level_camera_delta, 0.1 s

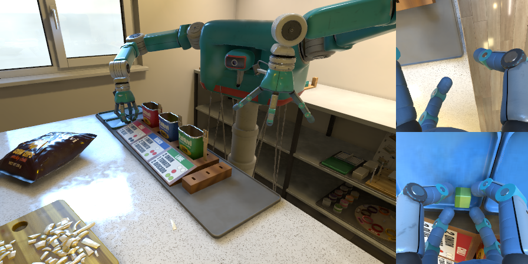R -298 419 1018, 9 99 -13, 99 -10 -7, 31, tips 0 -22 123, 23 0 123, 0 22 123, -23 0 124. L 195 241 613, -4 100 1, 33 0 94, 40, tips 0 26 123, 95 0 110, 0 -26 123, -96 0 109. Base. Camera 449, 1 42 91, 100 -2 0

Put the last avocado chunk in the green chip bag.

R500504500500500500501t500501500i500500500m500499500r501500500 L500500500500500500501t500500500i502500498m500500500r500500501 B500500500
